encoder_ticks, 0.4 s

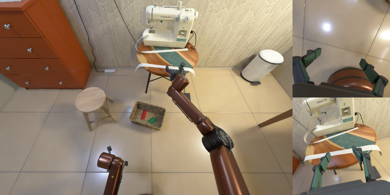R joints 82 35 -41 62 6 -45 57, 1096 -211 634, 92 -3 -40, -3 -100 0, 85. L joints 12 0 -12 122 -5 -108 13, 459 221 281, 0 0 -100, 0 -100 0, 138. Torso joints 25. Camera 403 0 1276, 54 0 -84, 0 -100 0
2979,2441,1585,2755,2117,1539,2694,85,2186,2045,1915,3441,1994,817,2197,138,25

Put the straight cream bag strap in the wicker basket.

3018,2410,1569,2641,2120,1607,2693,85,2186,2045,1916,3441,1995,817,2197,138,25
